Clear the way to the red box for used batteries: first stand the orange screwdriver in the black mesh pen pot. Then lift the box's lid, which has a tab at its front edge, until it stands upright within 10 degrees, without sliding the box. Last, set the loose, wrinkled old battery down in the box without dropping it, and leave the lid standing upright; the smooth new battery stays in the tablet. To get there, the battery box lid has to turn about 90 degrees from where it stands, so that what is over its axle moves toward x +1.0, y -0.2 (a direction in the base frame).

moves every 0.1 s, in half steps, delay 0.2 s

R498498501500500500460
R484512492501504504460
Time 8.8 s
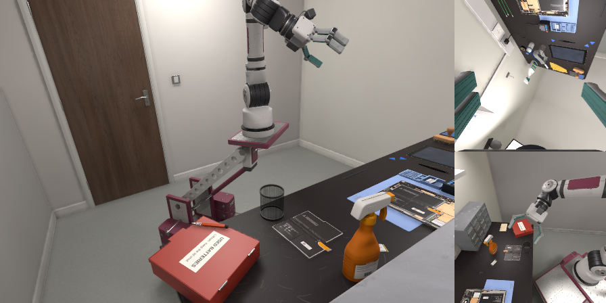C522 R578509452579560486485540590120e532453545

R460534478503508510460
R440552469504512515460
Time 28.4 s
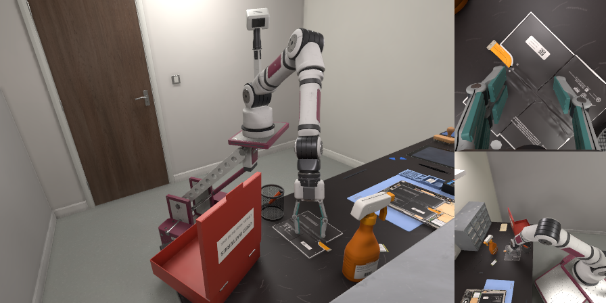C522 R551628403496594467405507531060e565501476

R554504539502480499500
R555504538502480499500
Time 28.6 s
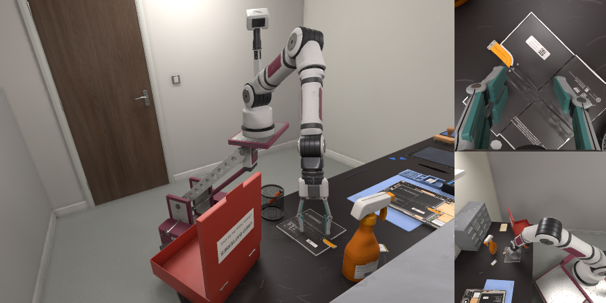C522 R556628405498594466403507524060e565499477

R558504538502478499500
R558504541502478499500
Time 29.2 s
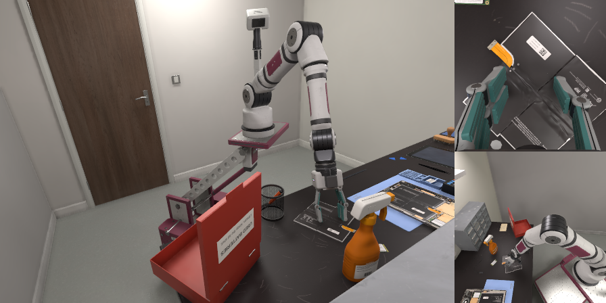C522 R573627417506594467400506500060e566494481

R506504569502472499500
R492504570502474499500
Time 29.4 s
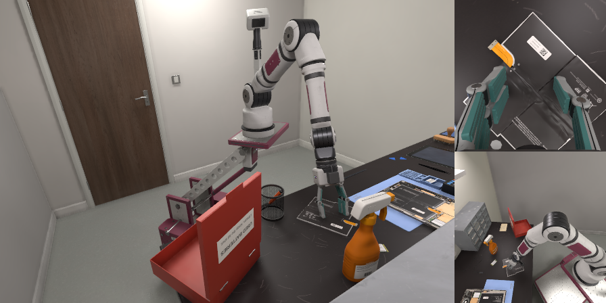C522 R577627423509594467401506491060e563492481

R483504566502476499500
R477502564502476499500
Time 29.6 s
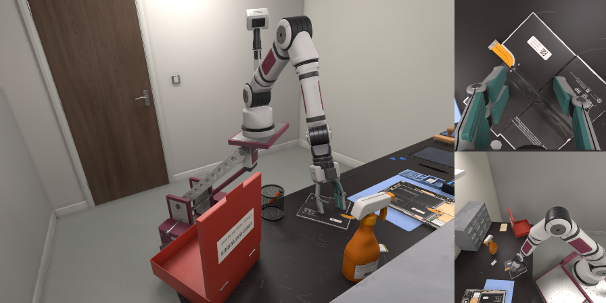C522 R577627430512594468402506480060e557490481

R474504564502476499500
R473502567502478499500
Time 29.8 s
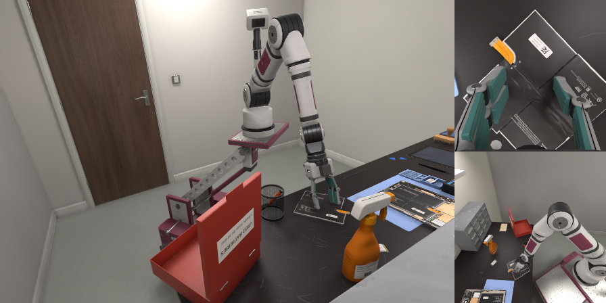C522 R575627437515594469404506472060e550488480

R472502565502478499500
R474502561502478499500
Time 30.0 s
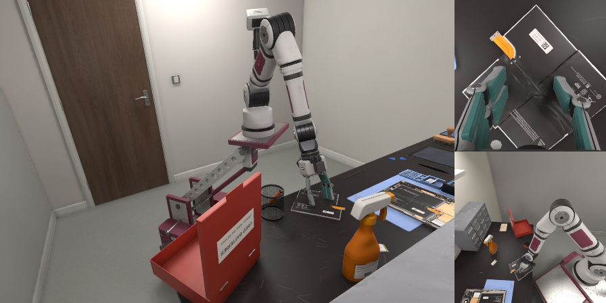C522 R572627443518594471407506464060e543487480

R478502556500482500500
R487502535503488500500e472504497
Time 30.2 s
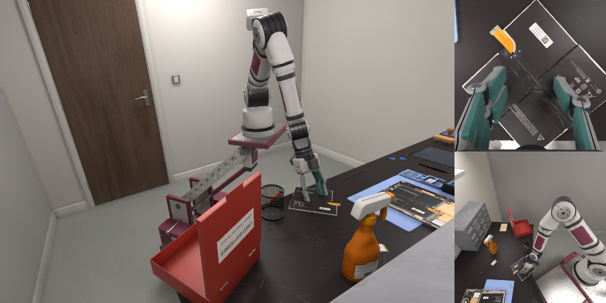C522 R569627450520594472410507457060e537486480

hold
hold
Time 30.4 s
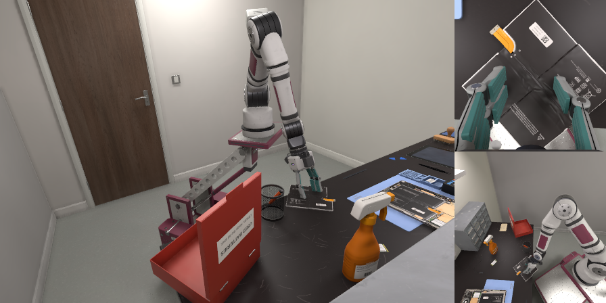C522 R567627455522594473413507451060e532486480

R500502503500500500500
hold
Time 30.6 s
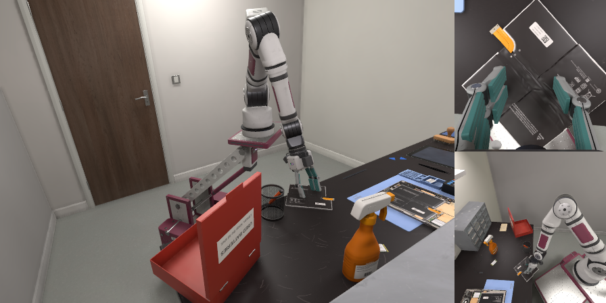C522 R567627456522594474413507450060e531486480

hold
R491502515502496499500
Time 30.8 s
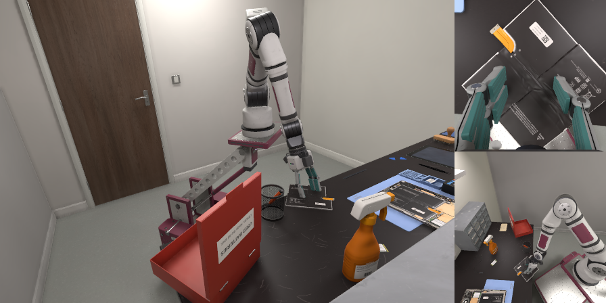C522 R567627456522594474413507450060e531486480

R487502525502492499500
R489502521500494500500
